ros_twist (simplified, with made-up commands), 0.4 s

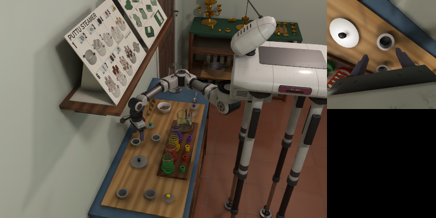R 741 76 883, -1 1 -100, 70 -72 -2, 78. Base. Camera 277 1387 2113, 18 -78 -60, -98 -21 -2

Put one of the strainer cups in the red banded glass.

twist: {linear: {x: 0.039, y: 0.000, z: -0.045}, angular: {x: 0.00, y: 0.00, z: 0.00}}
gripper: {position: 0.078}
cmd_vel: {linear: {x: 0.000, y: 0.000}, angular: {z: 0.000}}
